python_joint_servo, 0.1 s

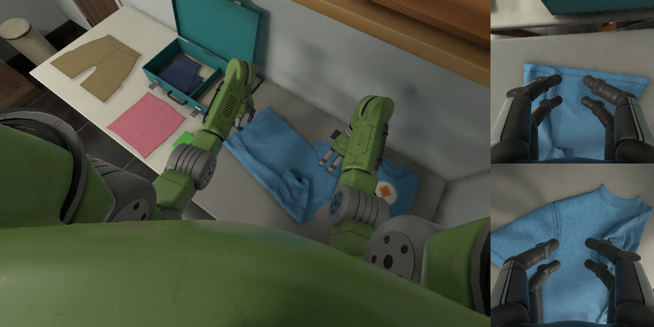R joints 11 -18 76 33 128 143 -37, 416 -249 852, -30 13 -95, -82 48 32, 37, tips 18 -26 147, 18 26 146, -18 27 146, -18 -27 146. L joints -11 -6 63 41 139 121 -60, 525 114 859, 0 0 -100, 87 -49 0, 29, tips 18 22 147, 18 -23 146, -18 -23 147, -18 23 147. Torso joints 747. Base. Camera 87 10 1567, 34 7 -94, 20 -98 0
right.servo_j([0.201, -0.310, 1.333, 0.584, 2.230, 2.495, -0.641])
right.gripper.move(0.037)
right.move_thumb(0.018, -0.026, 0.147)
right.move_index(0.018, 0.026, 0.146)
right.move_middle(-0.018, 0.027, 0.146)
right.move_ring(-0.018, -0.027, 0.146)
left.servo_j([-0.187, -0.101, 1.099, 0.708, 2.419, 2.108, -1.050])
left.gripper.move(0.029)
left.move_thumb(0.018, 0.022, 0.147)
left.move_index(0.018, -0.023, 0.146)
left.move_middle(-0.018, -0.023, 0.147)
left.move_ring(-0.018, 0.023, 0.147)
torso.move(0.747)
base.move(0.000, 0.000, 0.000)

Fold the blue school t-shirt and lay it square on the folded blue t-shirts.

right.servo_j([0.203, -0.356, 1.309, 0.711, 2.272, 2.416, -0.551])
right.move_thumb(0.018, -0.027, 0.147)
right.move_middle(-0.018, 0.026, 0.146)
left.servo_j([-0.205, -0.047, 1.074, 0.675, 2.421, 2.103, -1.063])
left.move_index(0.018, -0.023, 0.147)
